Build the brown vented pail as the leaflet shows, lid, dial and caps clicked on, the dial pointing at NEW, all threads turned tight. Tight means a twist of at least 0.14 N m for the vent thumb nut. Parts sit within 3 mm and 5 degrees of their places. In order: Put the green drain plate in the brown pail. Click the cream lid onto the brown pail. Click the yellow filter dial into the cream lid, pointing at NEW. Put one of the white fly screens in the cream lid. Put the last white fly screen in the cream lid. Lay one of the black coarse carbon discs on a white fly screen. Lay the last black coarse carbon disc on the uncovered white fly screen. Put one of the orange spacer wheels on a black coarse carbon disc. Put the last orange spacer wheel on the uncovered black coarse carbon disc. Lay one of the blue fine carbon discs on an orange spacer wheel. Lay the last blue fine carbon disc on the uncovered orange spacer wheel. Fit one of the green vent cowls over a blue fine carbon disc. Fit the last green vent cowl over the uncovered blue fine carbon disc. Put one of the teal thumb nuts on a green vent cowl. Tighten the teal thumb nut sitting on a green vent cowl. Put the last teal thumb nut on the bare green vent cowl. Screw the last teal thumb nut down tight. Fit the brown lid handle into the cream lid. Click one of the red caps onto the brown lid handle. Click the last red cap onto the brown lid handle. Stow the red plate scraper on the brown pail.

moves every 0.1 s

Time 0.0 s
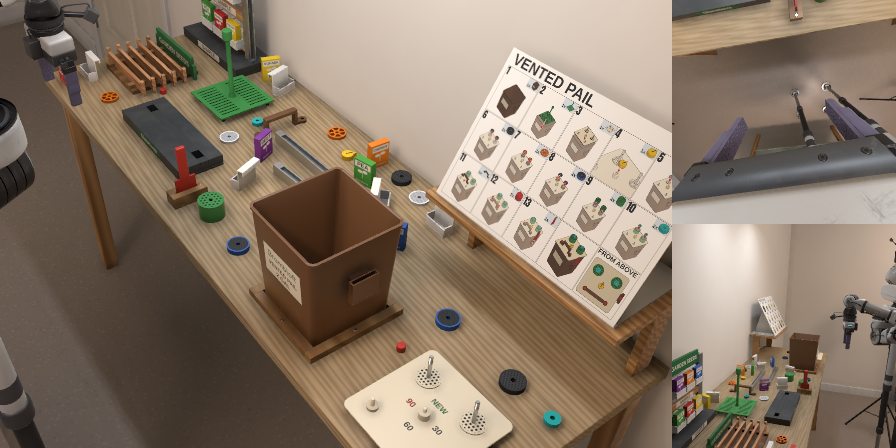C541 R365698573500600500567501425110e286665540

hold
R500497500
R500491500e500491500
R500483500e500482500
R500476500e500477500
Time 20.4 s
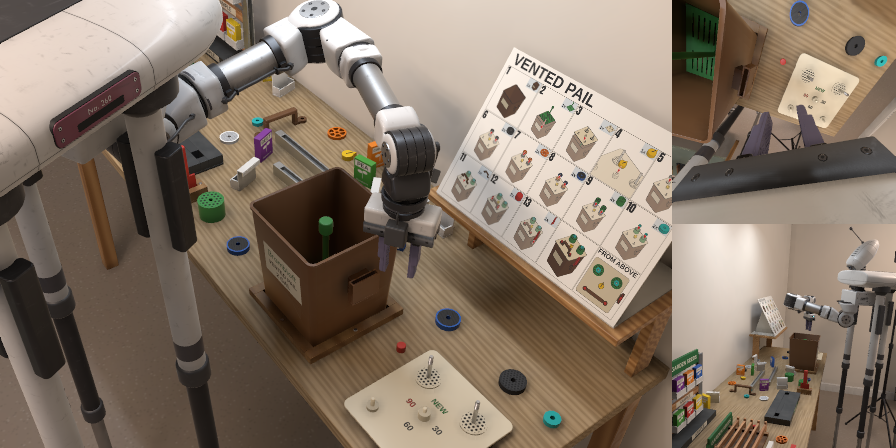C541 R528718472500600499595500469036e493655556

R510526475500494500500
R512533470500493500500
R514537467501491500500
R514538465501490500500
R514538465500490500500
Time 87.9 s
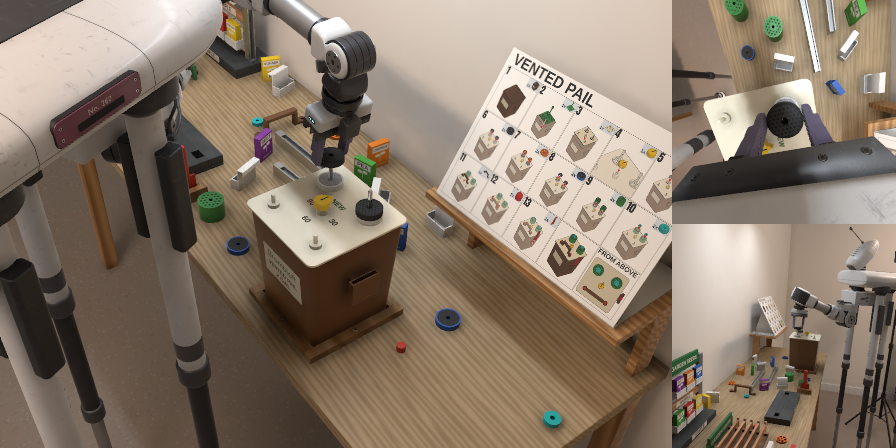C541 R497704532486597519579500561048e444642585

R500515500
R500517500
R500518500
R500517500
R500512500
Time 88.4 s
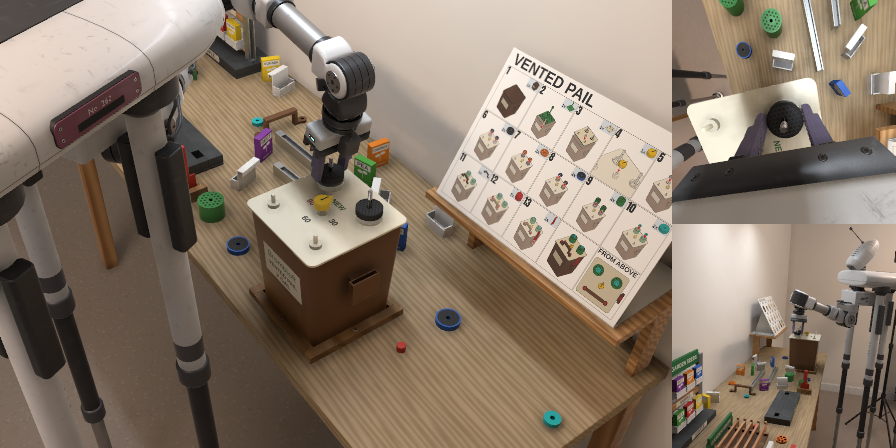C541 R498713532486597519580500561048e446646586

R500506500
R500502500
hold
hold
R500500500500500500512
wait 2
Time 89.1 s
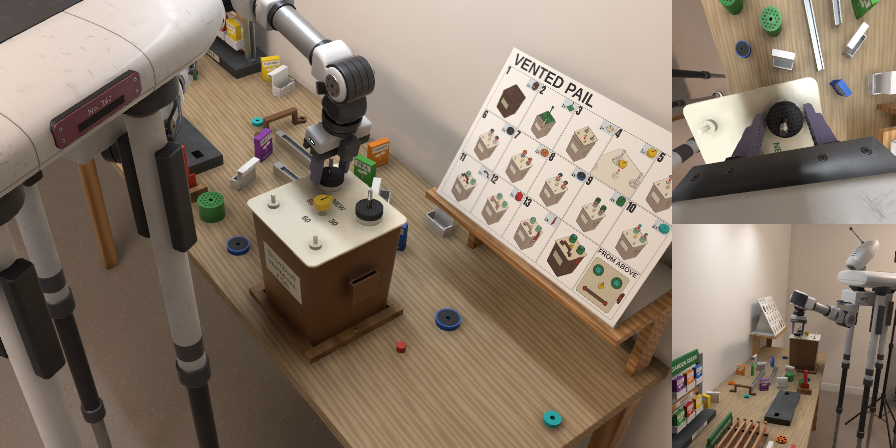C541 R498714532486597519580500561060e446647586

hold
hold
hold
R500495500
R500487500
R500477500
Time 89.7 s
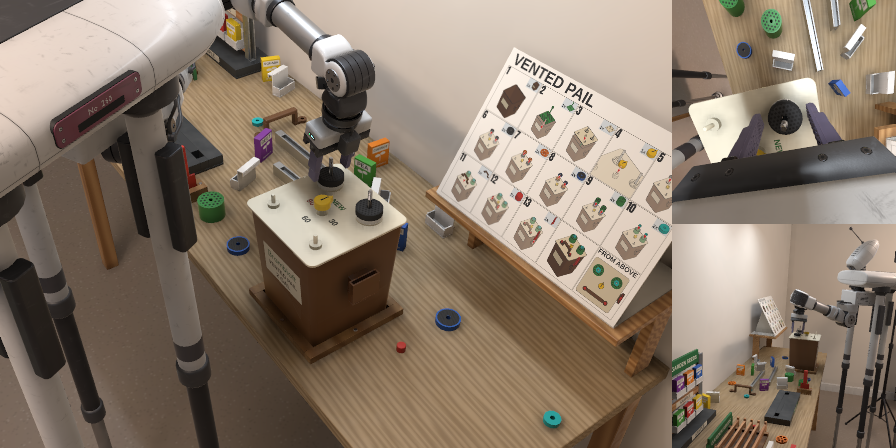C541 R497711532486597519580500561060e446645586

R500468500
R500468500
R500475500
R500485500
R500494500
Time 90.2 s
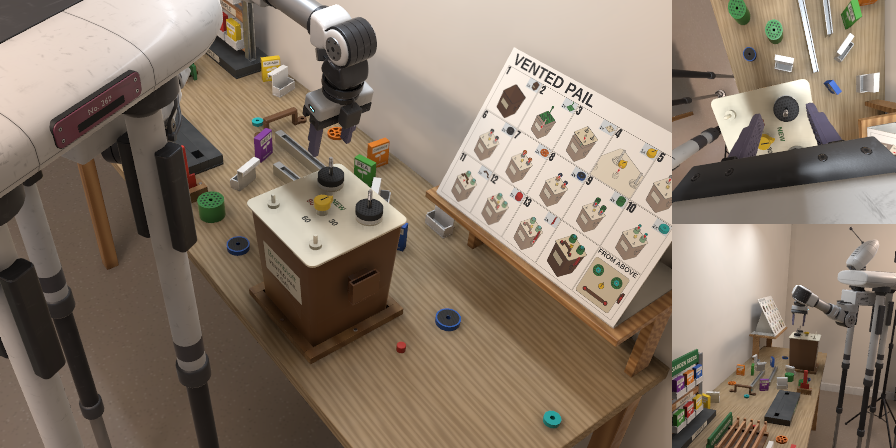C541 R498698532486597519580499561060e443639584

hold
hold
B500501500
B501505500
B502511500
B502517500
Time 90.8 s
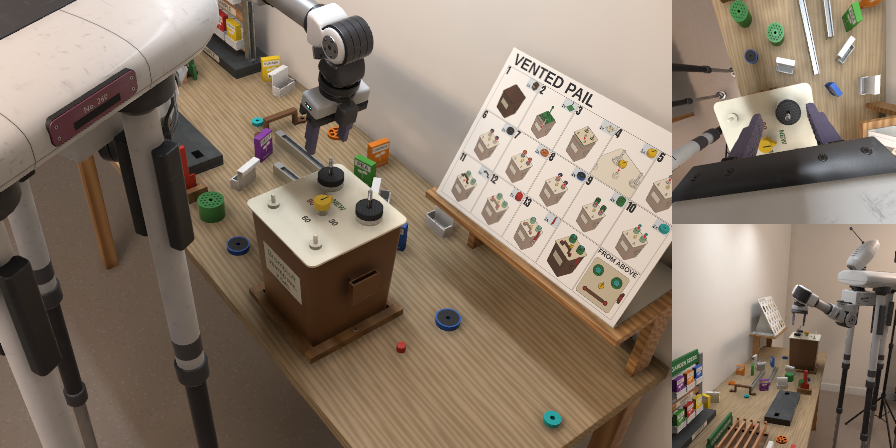C541 R495698534486597519580500561060e441639586

B503522499
B504527499
B504531499
B505535500
B505538500
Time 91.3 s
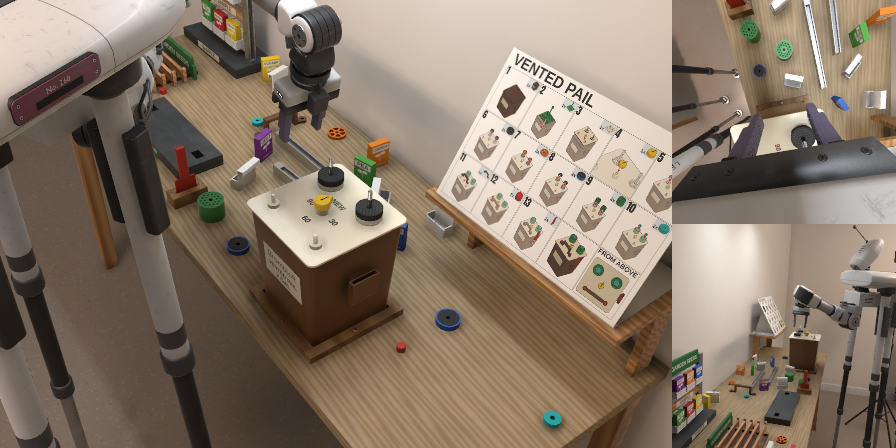C541 R482698543486597519580500560060e429639594

B506540499
B506542499
B506542499
B505542499
B505541499
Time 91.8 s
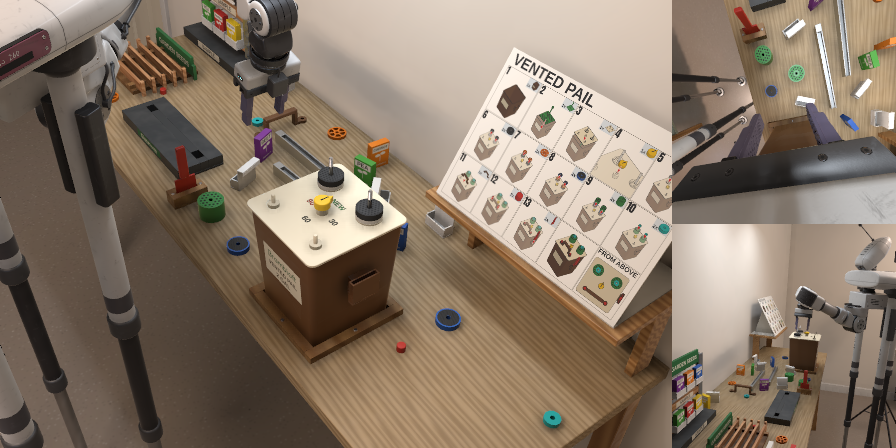C541 R464698556486597519580500560060e411639608

B506539500
B506537500
B505534499
B504530499
B503525500
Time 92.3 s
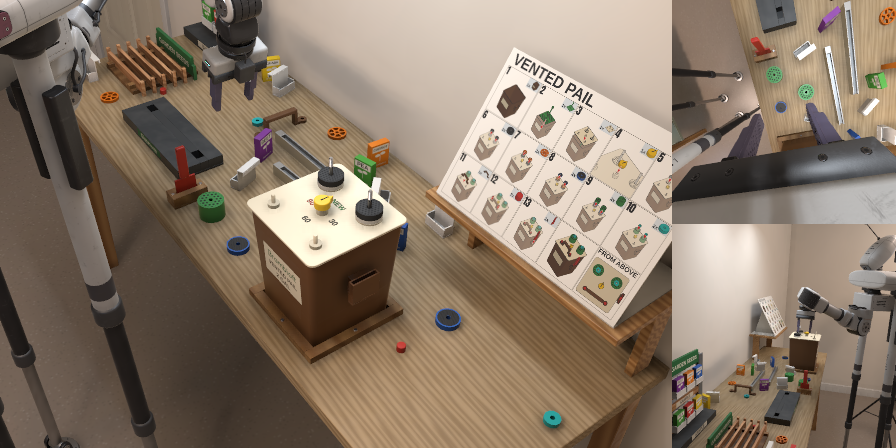C541 R449698567486597519580500560060e396639619

B502520500
B502515500
B502509500
hold
hold
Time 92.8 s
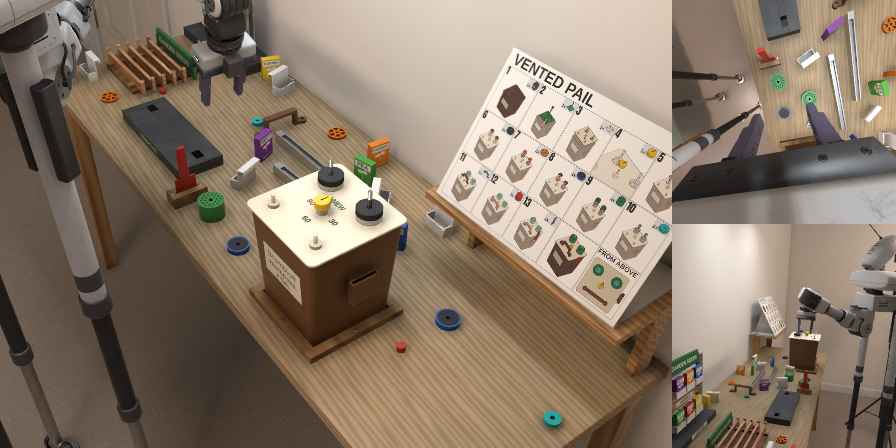C541 R445698571486597519580500560060e390639624

hold
hold
hold
hold
hold
R494503508500498500500
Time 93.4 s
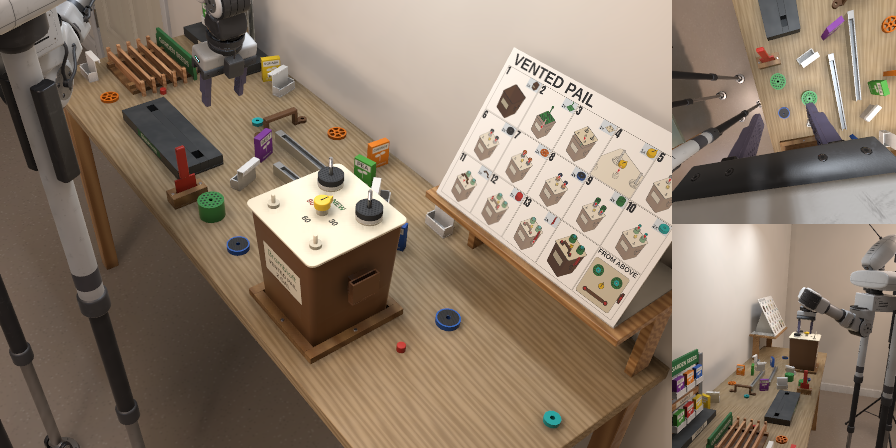C541 R445698571486597519580500560060e391639623

R486507517499496500500
R477512529499494499500
R471516538499492499500
R466519543499489499500
R464520546499487498500
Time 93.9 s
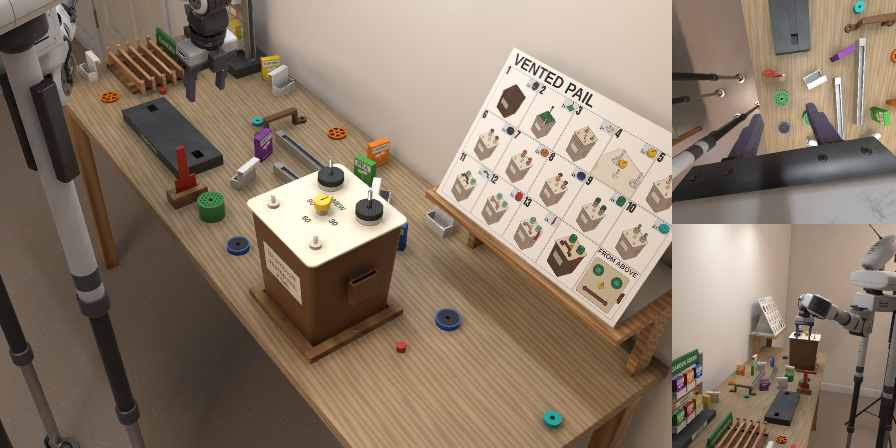C541 R432705587485598516571500570060e367646629

R463520547498486498500
R462520547498485498500
R463520547499484498500
R464520547499484498500
R463520547499483498500
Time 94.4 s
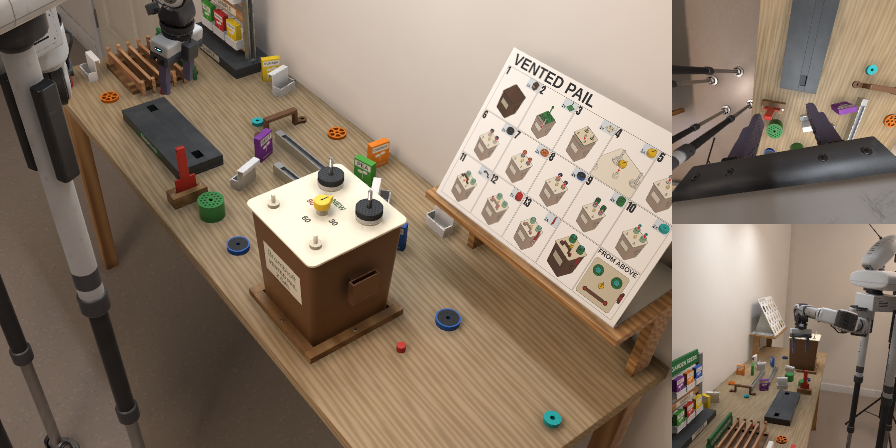C541 R411716612486599508549500587060e331657624

R463520548499483498500
R464520548499483498500e459518479
R464520548500482497500e465519479
R464520548500482497500
R464520548500482497500
